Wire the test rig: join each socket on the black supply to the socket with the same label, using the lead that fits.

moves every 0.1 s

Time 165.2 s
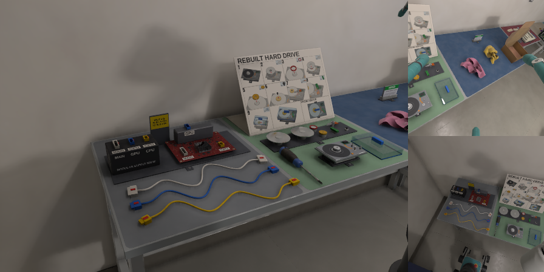C528 R661525477538563567586502450175t500404700i583548700m417548700e719464411

R499499498
B505501504
B517504515
B532507529
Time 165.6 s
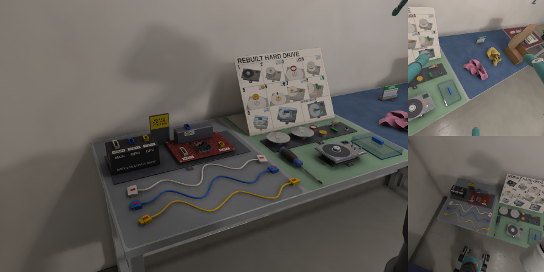C528 R656525482536563569588502452175t500404700i583548700m417548700e716464416

B544510541
B551512547
B552513547
B546511542
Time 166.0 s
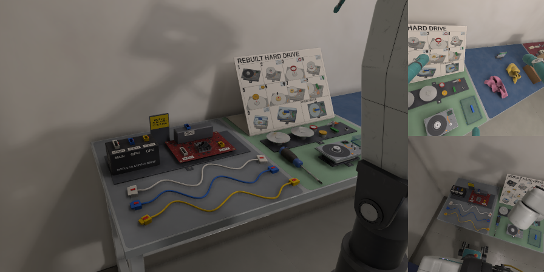C528 R622526507526563573594501465175t500404700i583548700m417548700e692462447

B535508532
B519504518
hold
hold
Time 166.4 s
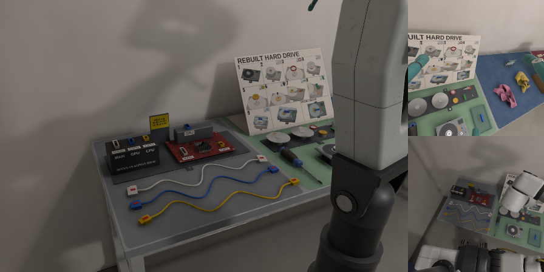C528 R610525513523563574595501469175t500404700i583548700m417548700e681464461

hold
hold
hold
hold
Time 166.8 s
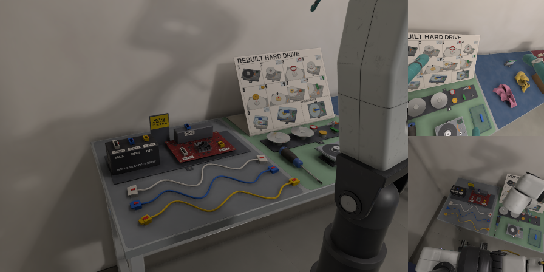C528 R611525513523563574595502469175t500404700i583548700m417548700e682464460

hold
hold
hold
hold
hold
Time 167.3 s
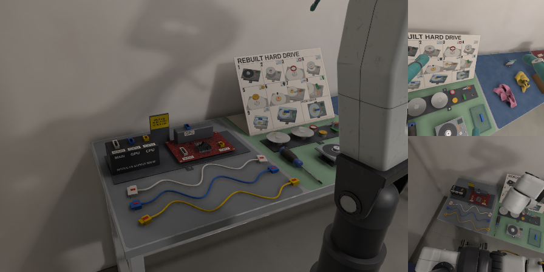C528 R611525513523563574595502469175t500404700i583548700m417548700e681464460

R499499498
R499503498e504505496
R499510498e503506492
R499519498e502511489
R499526498e502517490
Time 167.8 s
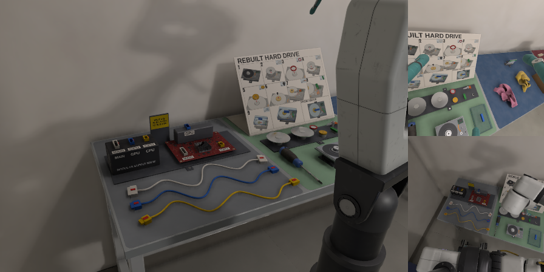C528 R611529513523563574595502469175t500404700i583548700m417548700e680464458

R499531499e501521492
R499529499e502524494
R499528498e503526495
R499526498e503527496
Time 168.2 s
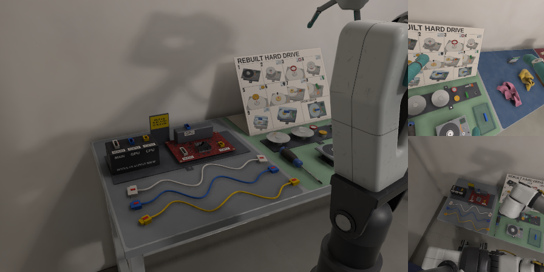C528 R611539513523563574595502469175t500404700i583548700m417548700e679469456

R500526498e504528497
R499524499e504527497
R499524498e504527496
R500521498e505527495
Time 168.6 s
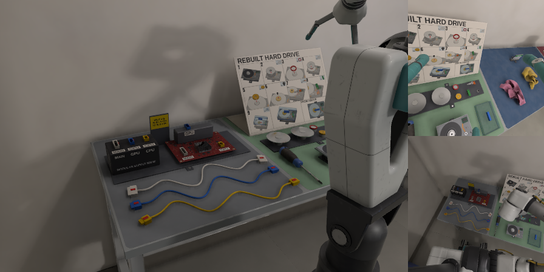C528 R611549513523563574595502469175t500404700i583548700m417548700e679477455

R500516497e506526493
Re506517493
hold
hold
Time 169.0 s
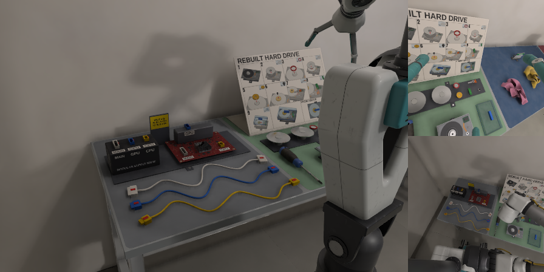C528 R611553513523563574595502469175t500404700i583548700m417548700e679482452

hold
hold
Rt500505499i496498499m504498499
Rt500512502i488493503m512493503
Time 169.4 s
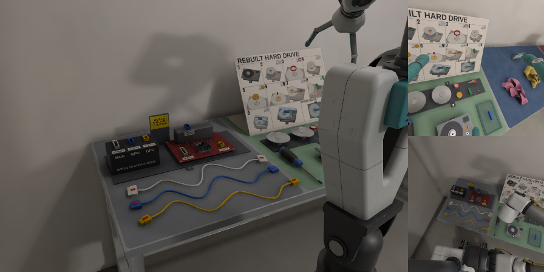C528 R611553513523563574595502469175t500406699i582547700m418547700e679482452

Rt500529506i475486506m525486506
Rt500529505i475486505m525486505
Rt500529503i480488502m520488502
Rt500529501i487492500m513492500
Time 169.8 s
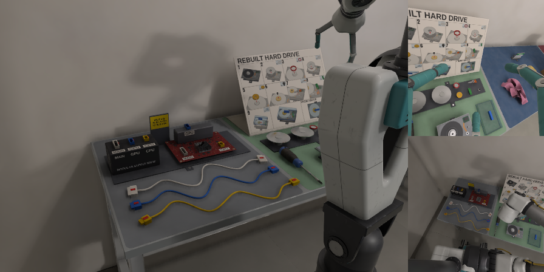C528 R611553513523563574595502469108t500441705i553531705m447531705e679482452

Rt500529499i489494499m511494499
Rt500528497i491495498m509495498
Rt500528494i492496497m508496497
Rt500527493i493496497m507496497
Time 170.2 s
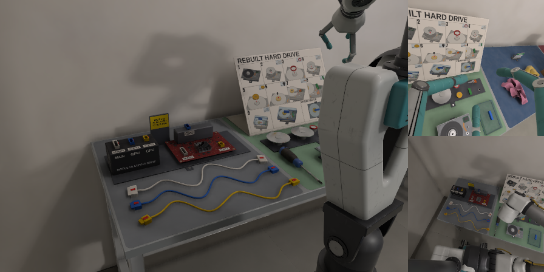C528 R611553513523563574595502469061t500481702i540523703m460523703e679482452

Rt500526491i493496497m507496497
Rt500525489
Rt500524487
Rt500523486
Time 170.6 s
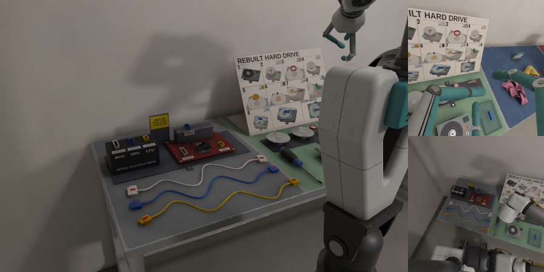C528 R611553513523563574595502469050t500517688i533519700m467519700e679482452

Rt500522484
Rt500520483
R499497497t500519482
Rt500514483
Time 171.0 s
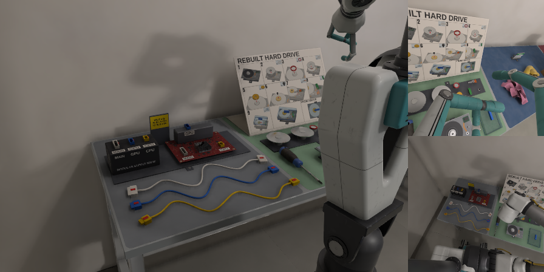C528 R611553513523563574595502469069t500546665i533519700m467519700e679482452

hold
hold
R499499498
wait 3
R499500498
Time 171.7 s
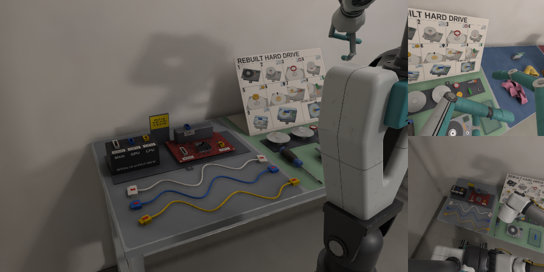C528 R611553512523563574595502469074t500553654i533519700m467519700e679482452

R499502498498500501500
R498505497497500503500e509510501
R498509497495500505500e512512501
R496512496493500506500e513514501
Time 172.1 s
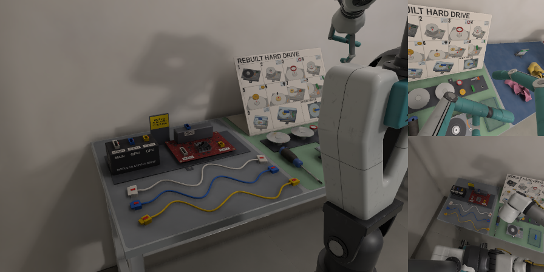C528 R610555512520567571595504469074t500553654i533519700m467519700e680483452

R495515495491500508500e515518502
R492518495490499510500e516521502
R490520494488499512500e519524503
R487521493487499513500e519526505
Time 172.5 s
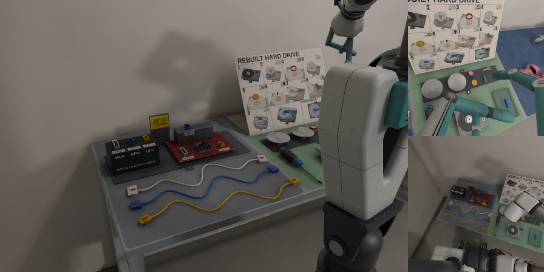C528 R608562510513576564594510469074t500553654i533519700m467519700e684488453

R483522492485499515500e521530506
R479522491484499518500e520533506
R475522490483498520500e521537506
R470520490483498523500e521540507
